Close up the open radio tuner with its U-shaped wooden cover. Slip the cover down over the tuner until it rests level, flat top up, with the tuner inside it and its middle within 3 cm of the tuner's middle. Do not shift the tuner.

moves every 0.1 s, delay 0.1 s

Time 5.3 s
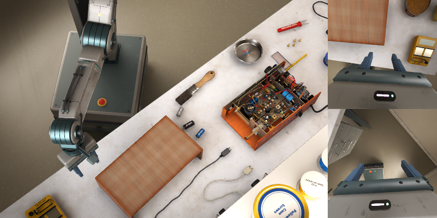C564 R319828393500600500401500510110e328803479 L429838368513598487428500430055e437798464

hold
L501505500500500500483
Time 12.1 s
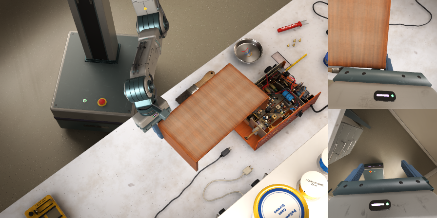C564 R320828393500600500401500510110e328803479 L491839397531591472425505434008e482823496

L557497539500501497500
L557497539500502496500
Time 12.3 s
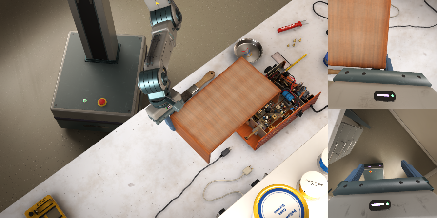C564 R320828393500600500401500510110e328803478 L501839403530591472425505434008e494821503

L556499538
L553500535501501496500
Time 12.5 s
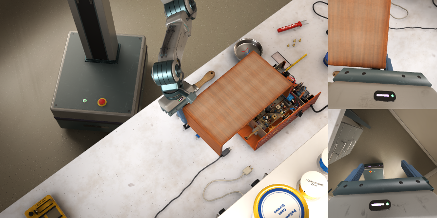C564 R320828393500600500401500510110e328803478 L510839410530591471424504435008e507818511

L547502532501501496500
L540502527
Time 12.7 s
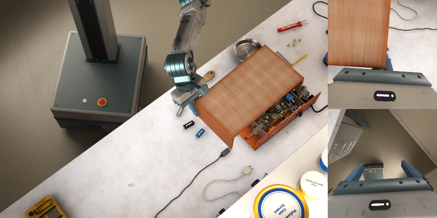C564 R320828393500600500401500510110e328803478 L522840418530591471423505436008e524808523

L532502523
L525501518
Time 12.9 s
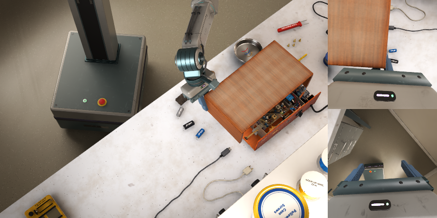C564 R320828393500600500401500510110e328802478 L527841421530591471423505437008e528805526

L518500514
L511499510
